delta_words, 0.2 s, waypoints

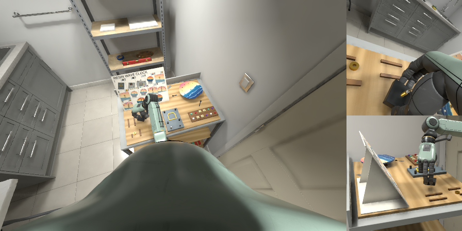R -263 820 501, 0 100 1, -98 0 21, 51, tips 20 21 149, 31 90 150, 9 90 150, -14 51 68. Base. Camera 890, 0 85 53, 100 0 0

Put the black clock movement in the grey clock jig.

R right 23 up 5 away 3 tipnear 1 ccw 3 close 15t501520496i499489498m500489497r500500500
